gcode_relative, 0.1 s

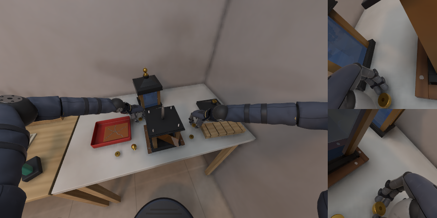R 546 -187 38, 0 0 -100, 88 48 0, 18, tips 15 31 124, 24 64 125, 6 64 125, -10 43 56, -22 41 51. L 613 158 15, 2 0 -100, -78 63 -1, 35, tips 15 -22 125, 24 -72 126, 6 -72 125, -9 -40 66, -21 -39 59. Base. Head 0 45. Camera 131 -1 587, 71 0 -70, 0 -100 0

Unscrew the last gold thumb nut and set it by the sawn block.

T1 G91 G1 X-0.2 Y-0.6 Z-0.1 A0.0 B0.0 C0.0 S3.3
T2 G91 G1 X0.0 Y0.0 Z0.0 A0.0 B0.0 C0.0 S34.3
